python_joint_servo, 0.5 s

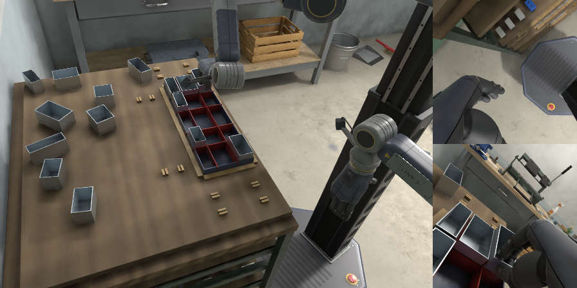R joints 61 90 -135 114 61 -108 169, 254 -439 956, -19 -32 -93, -28 -89 36, 0, tips 14 40 124, 24 51 125, 7 53 125, -10 43 56, -22 41 51. L joints 51 37 -130 125 29 -103 75, 140 88 880, -60 23 -76, -75 15 64, 96, tips 15 12 123, 21 -106 124, 4 -106 125, -13 -107 122, -28 -104 102. Torso joints 665. Base. Camera 795 276 1576, -46 -54 -70, -80 60 6
right.servo_j([1.070, 1.564, -2.360, 1.984, 1.070, -1.881, 2.955])
right.gripper.move(0.000)
right.move_thumb(0.014, 0.040, 0.124)
right.move_index(0.024, 0.051, 0.125)
right.move_middle(0.007, 0.053, 0.125)
right.move_ring(-0.010, 0.043, 0.056)
right.move_little(-0.022, 0.041, 0.051)
left.servo_j([0.885, 0.646, -2.268, 2.178, 0.511, -1.802, 1.311])
left.gripper.move(0.096)
left.move_thumb(0.015, 0.012, 0.123)
left.move_index(0.021, -0.106, 0.124)
left.move_middle(0.004, -0.106, 0.125)
left.move_ring(-0.013, -0.107, 0.122)
left.move_little(-0.028, -0.104, 0.102)
torso.move(0.665)
base.move(0.000, 0.000, 0.000)

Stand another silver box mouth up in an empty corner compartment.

right.servo_j([1.146, 1.557, -2.396, 2.022, 0.972, -1.791, 2.996])
right.move_thumb(0.015, 0.052, 0.120)
right.move_index(0.022, 0.044, 0.123)
right.move_middle(0.006, 0.047, 0.123)
left.servo_j([0.883, 0.644, -2.264, 2.177, 0.511, -1.804, 1.309])
